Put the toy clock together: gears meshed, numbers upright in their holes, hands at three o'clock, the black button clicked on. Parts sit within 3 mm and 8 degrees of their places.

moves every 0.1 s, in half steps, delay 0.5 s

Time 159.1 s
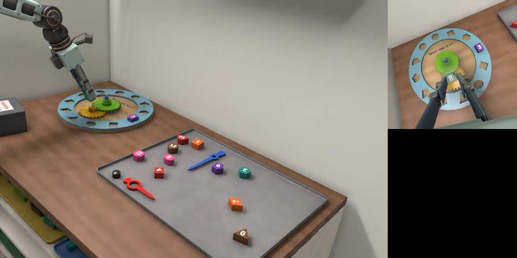C528 R419636565532591526562500421031e351542478

R483512515
R496504506501500502500
R500500500
hold
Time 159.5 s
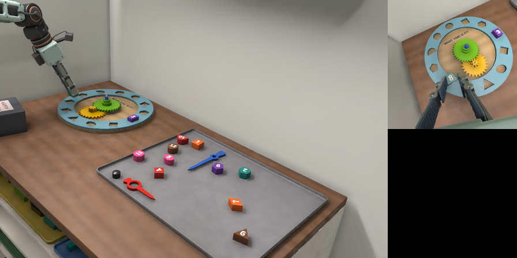C528 R400641579535591523557499418031e347558482

hold
hold
R500514500
R498526501
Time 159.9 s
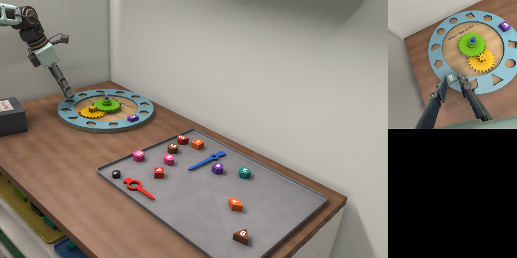C528 R398643581534591524557500418031e348560482

R499526503
R499516503
R500514500
R502514499
R500512500
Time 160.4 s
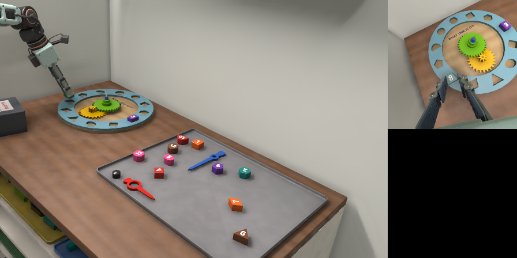C528 R398644581534591524557500418031e348560482

hold
hold
hold
R500500500500500500510
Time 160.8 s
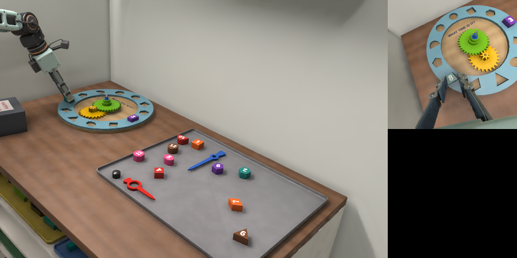C528 R398648581534591524557500418031e348563483

R500500500500500500508
hold
hold
R500488500
R500470500e495492498
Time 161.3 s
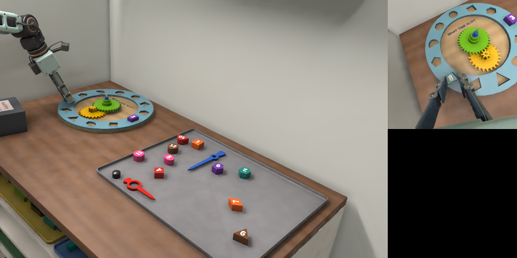C528 R398649581534591524557500418031e348563483

R515460484501504502500e490474494
R539468455500508504500
R562476431501512506500
R570486418502514508500
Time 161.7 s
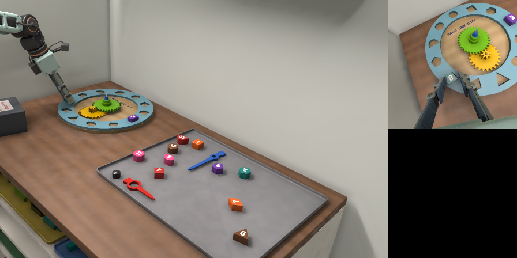C528 R398649581534591524557500418040e348563483

R571492416501516511500
R573494415500518509500e518450487
R574496414500518509500e524458489
R573496417500516509500e532458489
